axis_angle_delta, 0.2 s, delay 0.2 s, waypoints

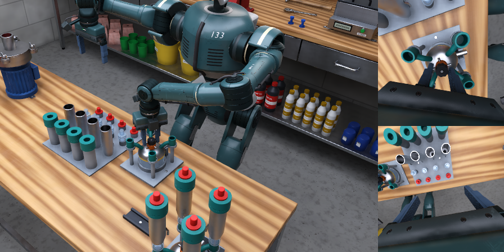R 340 -337 319, 0 0 -100, 0 -100 0, 110. L 401 -9 116, 0 0 -100, -86 52 0, 37. Base. Camera 1140 658 949, -65 -45 -61, -59 81 4

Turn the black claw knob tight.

right position: 0.0 0.0 0.1
left position: 0.0 0.0 0.0; rotation: 0.01 0.00 1.00 2.6; gripper: 3.4
base: 0.0 0.0 0.0
